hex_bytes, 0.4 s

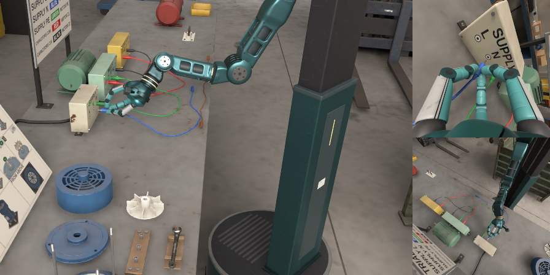R -294 753 1513, -84 54 3, -24 -42 88, 8, tips 0 -14 152, 8 5 149, -12 7 152. Base. Camera 815, 3 49 87, 100 -5 0

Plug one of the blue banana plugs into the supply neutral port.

835815868800800800FFF8008008007F27FA7FC800800800800800800
